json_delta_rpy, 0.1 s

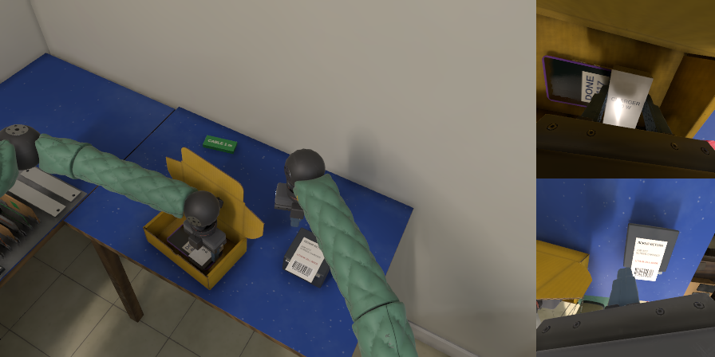R 828 -194 194, 0 0 -100, 45 -89 -1, 0. L 697 -1 29, 0 0 -100, -6 -100 0, 51. Base. Camera 247 -460 1154, 53 33 -78, 57 -82 5

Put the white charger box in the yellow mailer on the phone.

{"right": {"position": {"x": -0.4, "y": -0.1, "z": 0.3}}, "left": {"position": {"x": 0.0, "y": 0.4, "z": -0.5}, "grip": 0.57}}
